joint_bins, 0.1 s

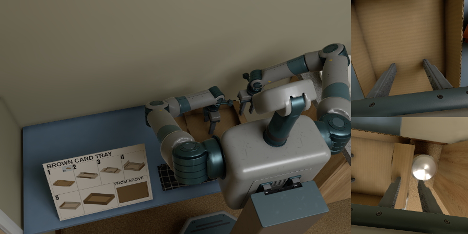R joints 84 36 -125 100 -104 53 70, 552 -232 81, 0 1 -100, 0 -100 -1, 44. L joints 58 8 -94 77 60 -76 -16, 550 -35 15, 0 0 -100, -100 0 0, 70. Torso joints 890. Base. Camera -386 438 1550, 55 -17 -82, -24 -97 4

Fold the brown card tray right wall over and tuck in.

128 128 128 128 128 128 128 88 128 128 128 128 128 128 128 140 128 128 128 128
